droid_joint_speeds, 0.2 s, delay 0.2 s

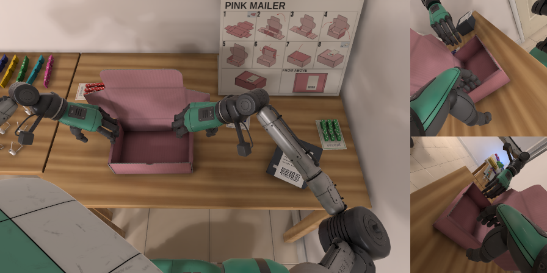R joints 47 47 -39 104 91 -69 -61, 490 -111 117, 21 16 -96, -6 99 15, 65, tips 15 7 124, 21 87 126, 4 87 126, -12 87 122, -27 89 109. L joints 60 52 -55 96 98 -72 -58, 489 164 88, 2 0 -100, -1 100 0, 65, tips 15 -6 124, 21 -86 125, 4 -86 123, -13 -87 122, -27 -90 109. Torso joints 221. Base. Camera 110 -143 781, 49 0 -87, 0 -100 0

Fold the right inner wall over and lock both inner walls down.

[0.00, 0.00, 0.00, -0.01, 0.00, 0.00, -0.01, 0.32, 0.000, 0.000, 0.000, 0.000, 0.000, 0.000, 0.000, 0.000, 0.000, 0.000, 0.000, 0.000, 0.000, 0.000, 0.000, -0.01, -0.04, -0.02, -0.01, -0.03, 0.02, 0.02, 0.31, 0.000, 0.000, 0.000, 0.000, 0.000, 0.000, 0.001, -0.003, 0.006, 0.000, 0.000, 0.000, 0.000, 0.000, 0.000, 0.000, 0.000, 0.000, 0.00]
